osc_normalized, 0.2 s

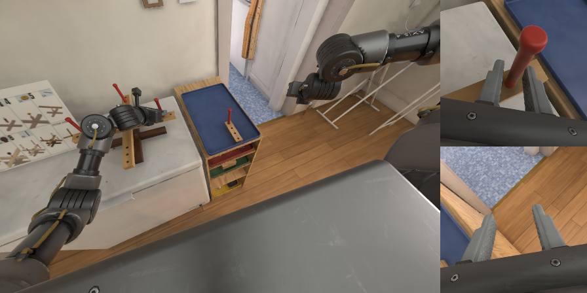R 512 -487 1080, 64 -37 -67, -50 -86 0, 46. L 691 67 987, 67 -45 -60, -56 -83 0, 25. Base. Head -19 57. Camera 117 -23 1484, 52 -18 -84, -32 -95 0

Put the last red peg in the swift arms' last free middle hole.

[0.000, 0.000, 0.000, 0.000, 0.000, 0.000, 0.16, -0.048, 0.029, 0.055, 0.000, 0.000, 0.000, 0.55, 0.000, 0.000, 0.000, 0.000, 0.000]
